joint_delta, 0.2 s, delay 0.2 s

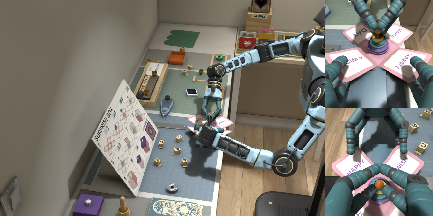R joints 53 36 -66 90 -83 56 -143, 492 1 70, 1 75 -66, 100 -1 1, 0, tips 19 -5 130, 19 8 131, -19 12 130, -19 -10 131. L joints 22 22 -18 87 80 -84 18, 489 86 44, 1 -82 -57, -100 -1 0, 96, tips 19 56 131, 19 -56 131, -19 -56 131, -19 56 131. Torso joints 675. Base. Camera 423 1580 1208, 15 -81 -57, -98 -18 0

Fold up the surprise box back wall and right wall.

R498494496491498500498500t500501499i500497499m500497500r500505498 L522481482531483499557501t500500500i500500500m500500500r500500500 B500500500
